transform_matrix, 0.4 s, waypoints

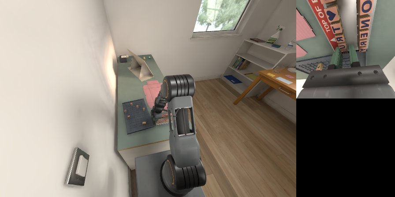R 461 -2 37, 1 12 -99, -100 -1 -1, 21. Base. Head -11 46. Camera 19 150 746, 68 -14 -72, -20 -98 0
matrix: 0.008 -1.000 0.006 0.461 -0.993 -0.008 0.117 -0.002 -0.117 -0.007 -0.993 0.037; gripper: 0.021
base: 0.000 0.000 0.000
head: -0.201 0.800

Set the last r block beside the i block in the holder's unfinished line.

matrix: 0.006 -1.000 0.004 0.461 -0.993 -0.005 0.118 -0.002 -0.118 -0.004 -0.993 0.047
head: -0.212 0.784
